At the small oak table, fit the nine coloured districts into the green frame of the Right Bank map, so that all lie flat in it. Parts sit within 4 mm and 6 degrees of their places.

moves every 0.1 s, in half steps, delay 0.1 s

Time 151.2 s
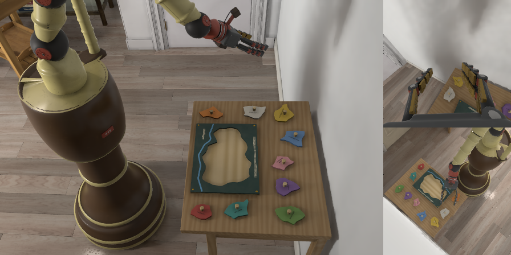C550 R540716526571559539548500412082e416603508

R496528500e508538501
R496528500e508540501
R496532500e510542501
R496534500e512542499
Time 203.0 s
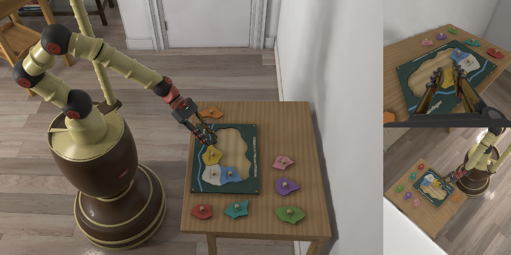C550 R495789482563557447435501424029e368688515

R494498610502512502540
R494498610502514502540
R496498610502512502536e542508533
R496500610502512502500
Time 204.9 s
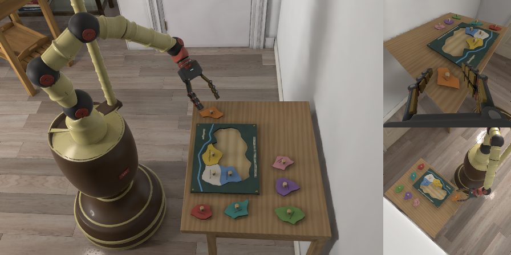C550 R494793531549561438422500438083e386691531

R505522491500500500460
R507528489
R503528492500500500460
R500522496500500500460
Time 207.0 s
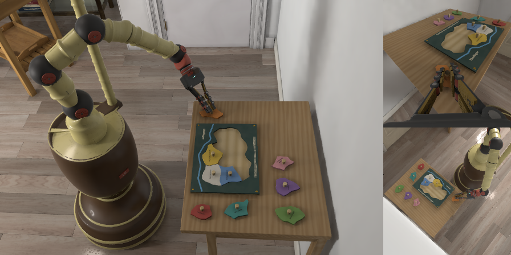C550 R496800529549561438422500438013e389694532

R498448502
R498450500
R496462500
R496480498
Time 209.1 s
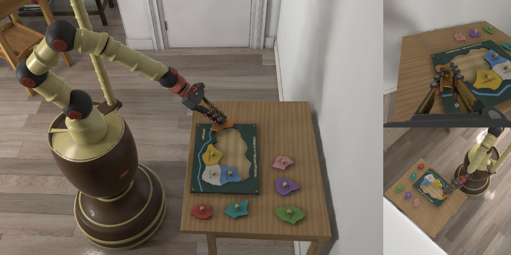C550 R510790497576562481475500403013e370689513

R522494432500460500500
R522494432500460498500
R525494431500462498500e536530468
R525494431500462498500e554520458
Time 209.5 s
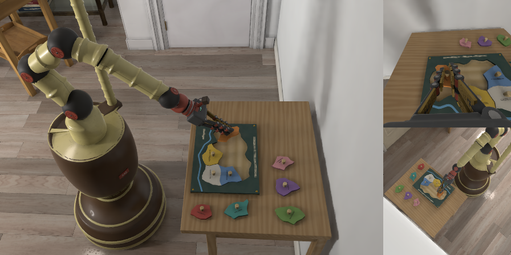C550 R515790483578562503503500400013e374695508

R525494431500462498500
R522496432500460498500
R522494432500460498500
R522494432500462498500
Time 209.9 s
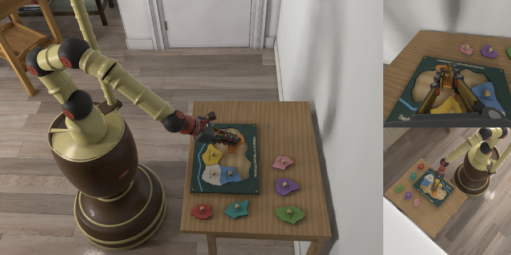C550 R519789471576562522528500404013e387698497

R522496432500462498500
R522500434500462498500
R520510438500464498500
R516522452500472498500
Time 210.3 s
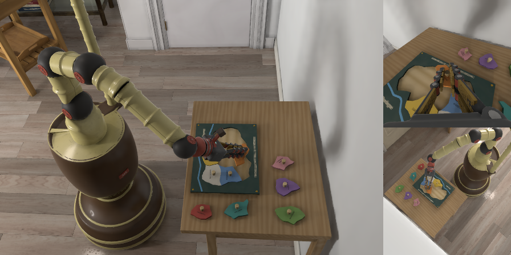C550 R525790456566561544556500417013e402705481

R508530467500482498500
R502522486500492500500
R499512496
hold
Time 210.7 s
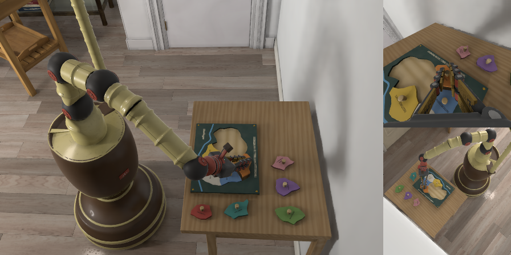C550 R527795451561561550563501422013e407711475

hold
hold
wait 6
R494498497
R493500495
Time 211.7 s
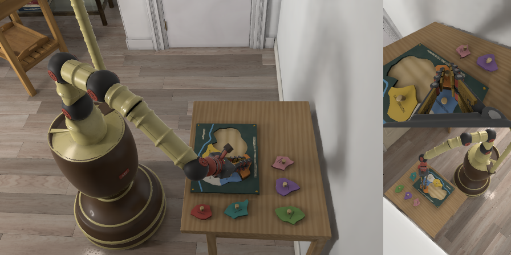C550 R527796451562561550562501422013e408711475

R493500495502502498500
R494500497
R496502500
R498502500
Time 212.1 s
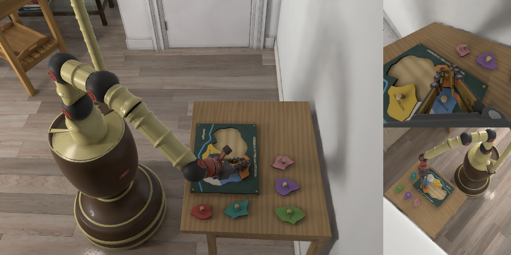C550 R526797450562560550562501421013e407711475

R498504500
R496504500
R496504500
R498502500
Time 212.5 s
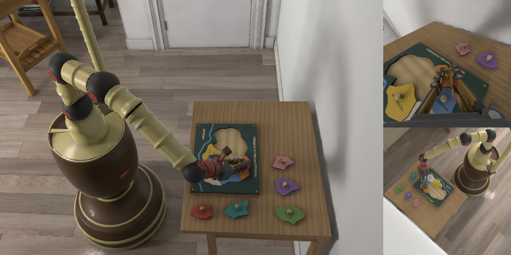C550 R526798450562560550562501421013e407712474

hold
R500498500
R500500500
R498502500
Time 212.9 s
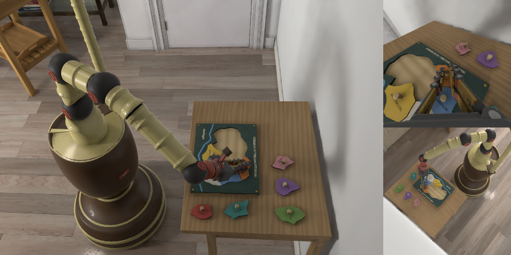C550 R526799450562560550562501421013e408712474

hold
hold
R498500500500500502515
hold
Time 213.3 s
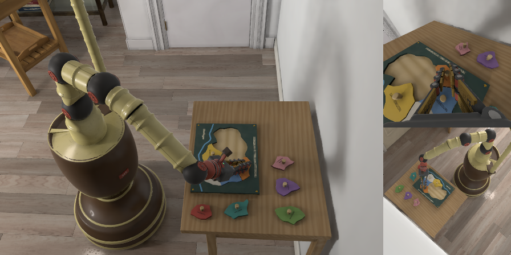C550 R526799450562561549562501421013e408712474

hold
hold
hold
hold
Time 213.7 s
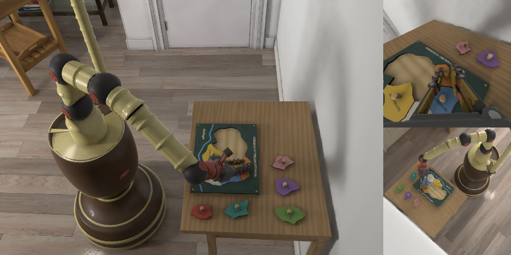C550 R526800450562561549562501421028e408713474

hold
hold
R496488500
R498476498
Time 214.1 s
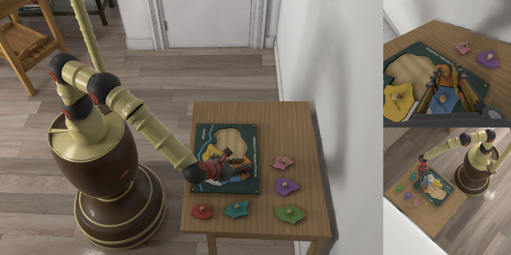C550 R526799450562561549562501421028e408712474

R501456492
R508446483500502498540e503498492
R527450457500504498540e519514474
R545468433502504498540e540534453
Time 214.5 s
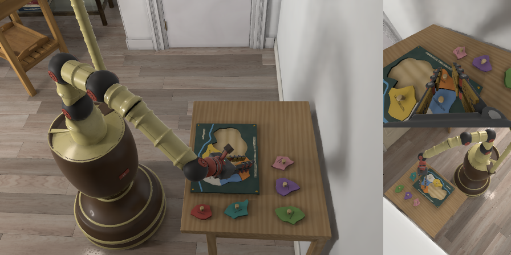C550 R529791446563561549561501420028e408711473

R557482414502504496540e554548438
R557494410502506496540e552558436
R557496410500506496540e552568438
R557492412501506494540
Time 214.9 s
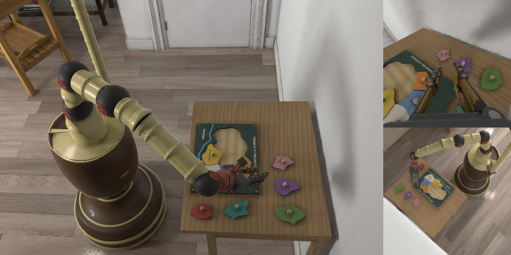C550 R543789426565559548558501419028e418721461

R557496412501506494540
R555498414501508494540
R550500424501508494540
R543500433501506494540
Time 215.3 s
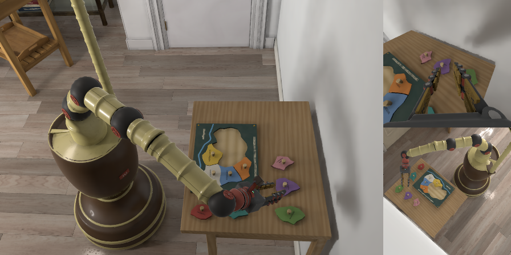C550 R554789409568557546556501417048e428736449

R537504442500504496539
R528510453500504496500
R520516468500504496500
R508510485
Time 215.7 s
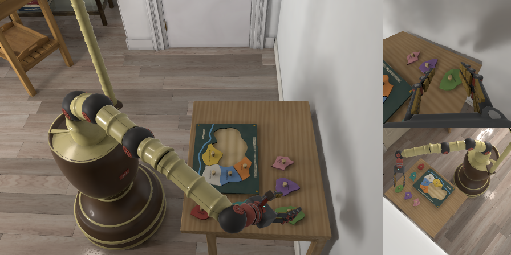C550 R560792401569556545554501416079e434750442

R500504496
hold
hold
hold
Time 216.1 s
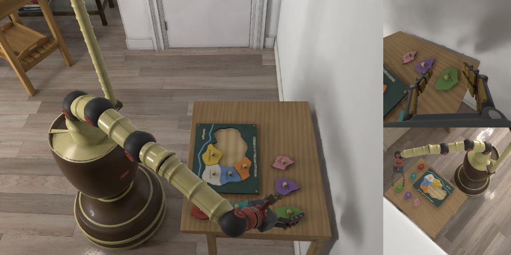C550 R560793400570556545554500416083e434752441

hold
hold
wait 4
R493496505
R491496505
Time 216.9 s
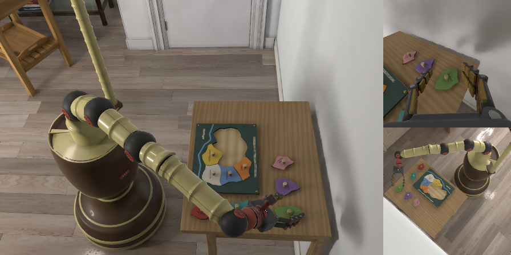C550 R560793400570556545554500416083e434751441

hold
R494496503
hold
R496496503500500500460
R496500503500500500460
R497506506500500500460
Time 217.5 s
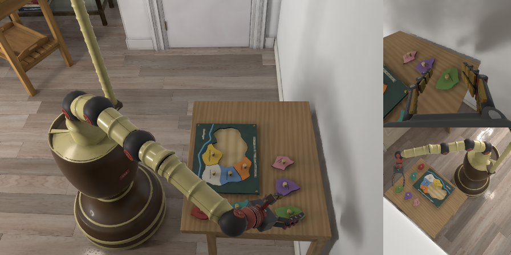C550 R560793401570556545554500416083e434751442

R497516508
R499524508
R499528508500502500460
R497526506500500500460
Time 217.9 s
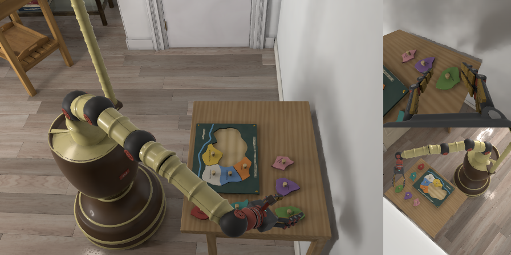C550 R560797401570556545554500416072e434752442

R496516503500500498460
R496508501
R496502501
hold
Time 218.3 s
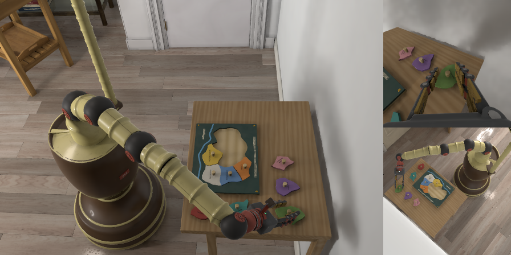C550 R561801402571555545554500416032e434753442

hold
R494496503500500500472
hold
hold
